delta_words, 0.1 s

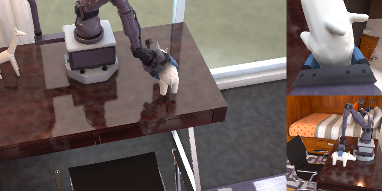R 124 1355 1474, 67 72 18, 69 -69 19, 77. Camera 1470, 1 72 70, 100 -2 0

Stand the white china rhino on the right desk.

R up 13 tipaway 0 close 10
